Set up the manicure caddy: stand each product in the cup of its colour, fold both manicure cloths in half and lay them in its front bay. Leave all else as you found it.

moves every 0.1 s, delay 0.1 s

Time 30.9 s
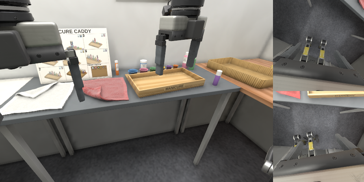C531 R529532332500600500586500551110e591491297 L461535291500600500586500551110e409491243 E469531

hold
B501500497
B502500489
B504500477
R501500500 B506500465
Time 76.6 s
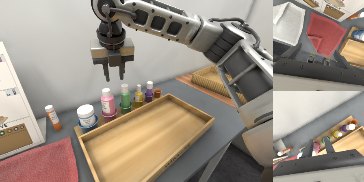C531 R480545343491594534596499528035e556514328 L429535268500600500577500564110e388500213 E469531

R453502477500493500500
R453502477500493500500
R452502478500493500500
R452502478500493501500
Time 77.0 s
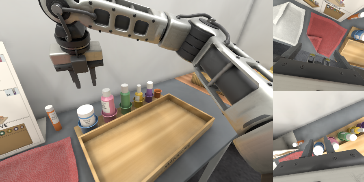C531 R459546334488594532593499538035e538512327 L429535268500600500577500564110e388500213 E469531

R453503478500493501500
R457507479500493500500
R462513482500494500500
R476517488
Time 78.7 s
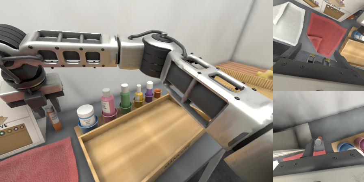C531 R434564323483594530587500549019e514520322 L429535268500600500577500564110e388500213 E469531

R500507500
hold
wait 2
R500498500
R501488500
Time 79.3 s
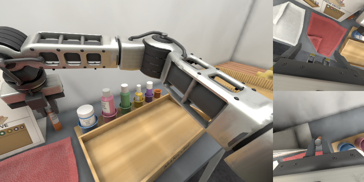C531 R434564323483594530587500549019e514520322 L429535268500600500577500564110e387500213 E469531

R502470501
R504457501
R508453502
R513453503
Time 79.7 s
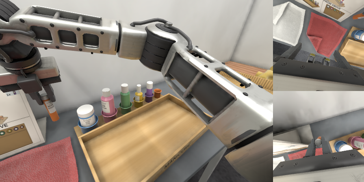C531 R436550323483594530587500549019e514515320 L429535268500600500577500564110e388500213 E469531

R520455505
R526459507
R535466510e531480503
R542474511e541481505
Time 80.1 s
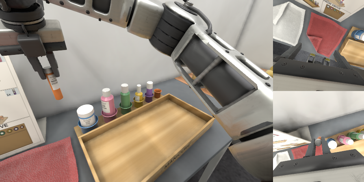C531 R445532326483594530587500549019e520506320 L429535268500600500577500564110e388500213 E469531

R548485512e547489507
R551494514e552493506
R552498516e553499505
R552498518e550506504
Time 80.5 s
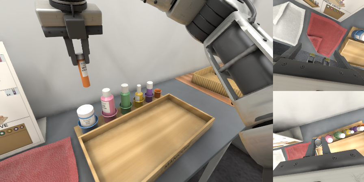C531 R466526331483594530587500549019e540500322 L429535268500600500577500564110e388500213 E469531

R551499521e547511503
R550498523500500500500
R549498525
R548499528
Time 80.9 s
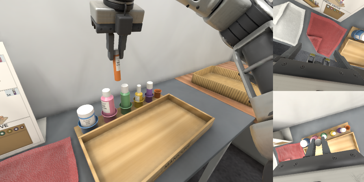C531 R488525341482594530587501549019e561504323 L429535268500600500577500564110e388500213 E469531

R545498531
R544498533
R542503533
R540510532e525514493
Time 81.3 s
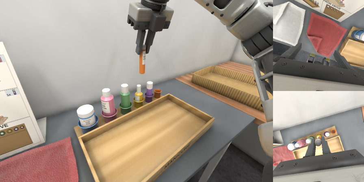C531 R508525354482594530587501549019e576510321 L429535268500600500577500564110e388500213 E469531

R535520529e524515492
R529530524
R520538517
R513541511
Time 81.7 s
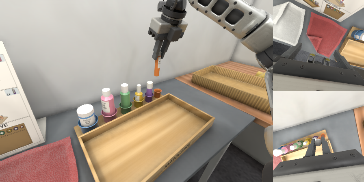C531 R522535365483594530587501549019e586517318 L429534268500600500577500564110e388500213 E469531

R506535505
R502525502
R500512500
hold
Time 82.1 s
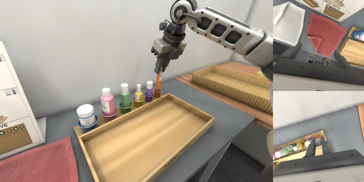C531 R525548368483594530587500549019e591524317 L429534268500600500577500564110e388500213 E469531

hold
hold
R500500500
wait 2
R500507500
R500515500
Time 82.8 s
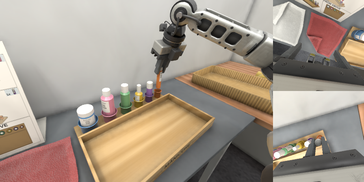C531 R525549368483594530587500549019e591524316 L429534268500600500577500564110e388500213 E469531

R500519500
R500519500
R500517499
R500513500
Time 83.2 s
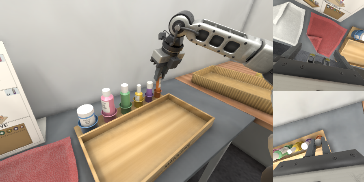C531 R525557367483594530587500549019e593527316 L429534268500600500577500564110e388500213 E469531

R500507500
hold
hold
R500500500500500500512
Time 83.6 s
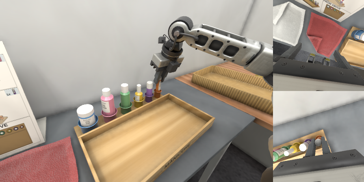C531 R525559367483594530587500549019e594528315 L429535268500600500577500564110e388500213 E469531

hold
hold
hold
hold
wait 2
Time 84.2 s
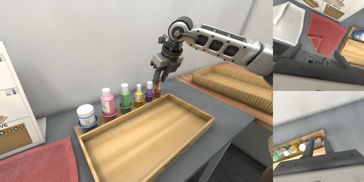C531 R525559367483594530587500549031e594528315 L429534268500600500577500564110e388500213 E469531

hold
E501500
E514506
E542519
E575534
E602545
E612549
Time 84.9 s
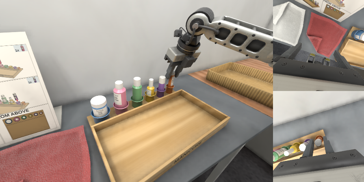C534 R544558363487594532593500536031e605526302 L436533278500600500585500552110e387499229 E477534

E601545
E572532
hold
hold
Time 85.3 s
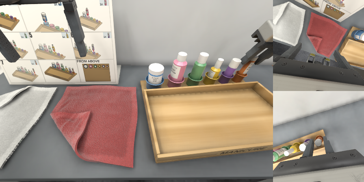C546 R597554334502594535600500493031e627522253 L463529303500600500599500512110e398494279 E502546

hold
hold
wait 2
R500499500
R500492500 L500500500500497500500
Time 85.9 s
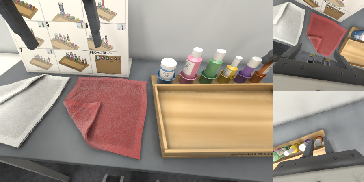C547 R603553329504594535599500488031e628522246 L468528305500600500600500506110e401494285 E506547

R499483500 L500500500500493500500
R496473499500501500500 L501500499500489500500
R492467498499504501503e495485509 L501500498500485500496
R481471495498509503500 L501500498500483500500
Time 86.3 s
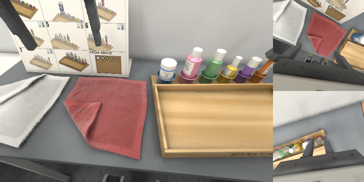C547 R603546328504594535599500487031e627520247 L468528305500600500599500515110e401494285 E506547

R471480491497513504505 L500500499500482500500
R465489490497515504500 L501500499500481500500
R463493490497516504503 L501500498500481500496e500494495
R462495489496517504500 L501500498500482500500
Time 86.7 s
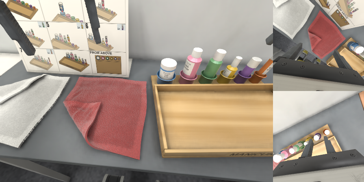C547 R592537325505595530595505470036e624514253 L468529304500600500591500541106e401492284 E506547

R462495489496517505500 L500500499500482500500
R462495489496516505500 L500500499500481500500
R462495489496516505505e486485516 L501500499500481500496
R462495489496517505500e485484515 L501500498500482500500
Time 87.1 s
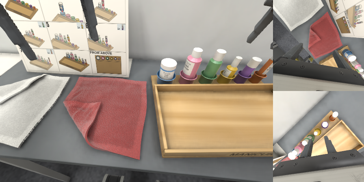C547 R575535321506597524585508447039e619509261 L468528304500600500576500565102e402490282 E506547

R462495490496517505500 L501500498500482499500
R462496490496517505500 L501500499500482499500e500494495
R462495490497516505505 L500500499500482500496
R464495489497516505500 L501500499500482500500
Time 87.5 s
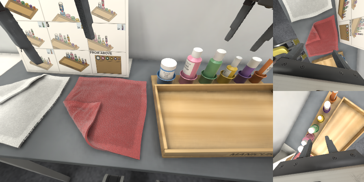C547 R559533316504598517568510427044e612503268 L469529303500600500555500583098e402488281 E506547

R467496490497515504500 L501500499500481500500
R474497493497511503500 L501499499500481500500
R482497496498507503500 L501500498500482500496
R491498498 L501500498500482500500
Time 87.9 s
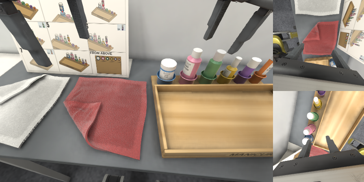C547 R545531312502599512551509415049e605498273 L469529303500600500530500595094e402487279 E506547

R498500499500501501500 L501500499500482500500e501494494
R500500500 L501500499500481500500
L501500499500481500497
L500500498500482500500
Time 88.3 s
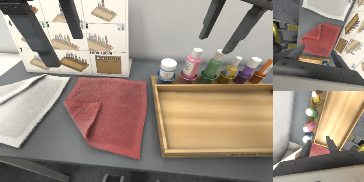C547 R542531311500599511548510413049e604497274 L469529302500600500502500600090e402484277 E506547

L500500498500482500500
L501501499500482500500
L501503499500482500496e501495494
L501508498500482500500
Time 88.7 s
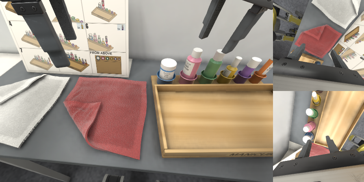C547 R542530312500599511548510413049e604497274 L470529301500600500475500597087e403483276 E506547

L501514498500482500500
R500500500 L501524499500483500500
L500533499500484500497
L500541499500486500500e498505505
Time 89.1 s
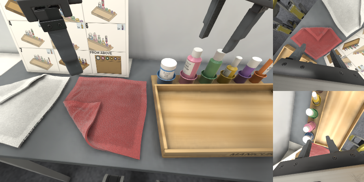C547 R542530312500599511548510413049e603497274 L470535301500600500450500587083e403482275 E506547

L501545500500490499500e500506508
L501546500500494500500e501508512
L500544500500496500500e503509513
L500535499e503507511
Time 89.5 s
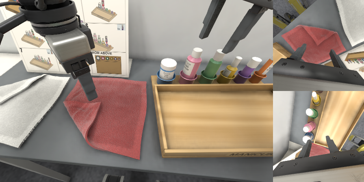C547 R542530312500599511548510413049e604497274 L470554300500600500437500577080e403485279 E506547

L500524499e502505508
L500513500
hold
hold
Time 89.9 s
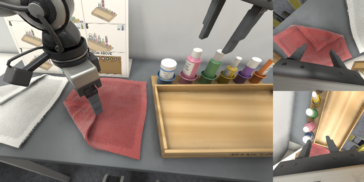C547 R542531312500599511548510413049e604498274 L470566300500600500435500576080e404488282 E506547

hold
hold
L500505500
L500510500
L500515500
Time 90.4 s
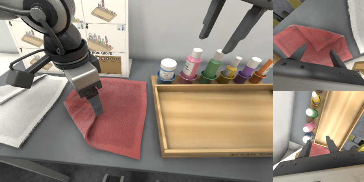C547 R542531312500599511548510413049e604498274 L470567300500600500435500576080e404488283 E506547

L500516500
L500513500
L500508500500500500494e500507505
L500505500
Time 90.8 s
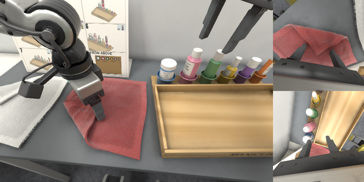C547 R542531312500599511548510413049e604497274 L470573300500600500435500576078e405490285 E506547

L500503500500500500494
hold
L500500500500500500494
hold
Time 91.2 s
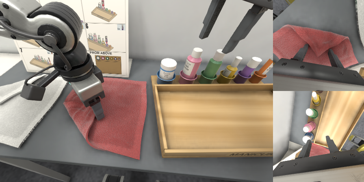C547 R542530312500599511548510413049e604497274 L470574300500600500435500576062e405491286 E506547

L500500500500500500494
hold
L500500500500500500494
hold
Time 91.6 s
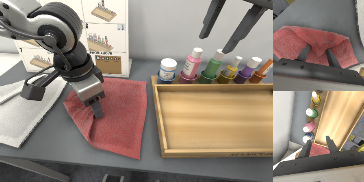C547 R542530312500599511548510413049e604497274 L470574300500600500435500576050e405491286 E506547

L500500500500500500494
hold
L500500500500500500494
hold
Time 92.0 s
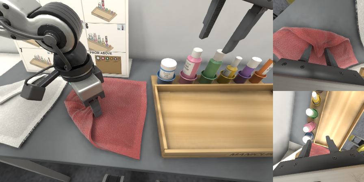C547 R542530312500599511548510413049e604497274 L470574300500600500435500576038e405491286 E506547

L500500500500500500494
hold
L500500500500500500494
hold
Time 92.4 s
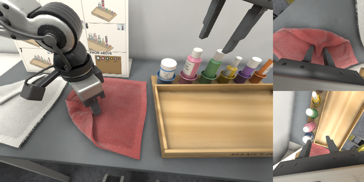C547 R542530312500599511548510413049e604497274 L470574300500600500435500576026e405491286 E506547

L500500500500500500494
hold
L500500500500500500494
hold
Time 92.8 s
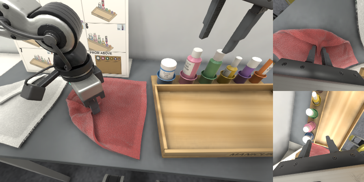C547 R542530312500599511548510413049e604497274 L470574300500600500436500576016e405491286 E506547

L500500500500500500494
hold
L500500500500500500496
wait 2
L497493498499500501500
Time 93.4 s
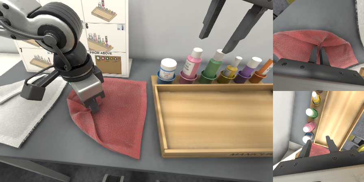C547 R542530312500599511548510413049e604497274 L470574300500600500436500577011e405491286 E506547

L493486495497500503497
L488483490495500507497
L484485486492500509497
L482490484491500510497
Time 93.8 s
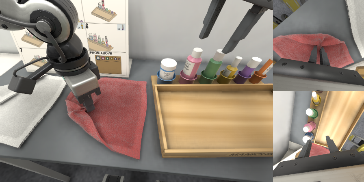C547 R542530312500599511548510413049e604497274 L467569298495600496436500576011e404490284 E506547

L481497484491500511497
L481504484492500511497
L481508484492500510497
L483511486493499508497e497512508
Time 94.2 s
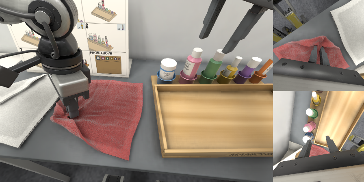C547 R542530312500599511548510413049e603497274 L459567291480596483436500577011e405489284 E506547

L488511490495499505497e497514508
L494507495498500503497
L498502498499500502497
L500500499500500500497
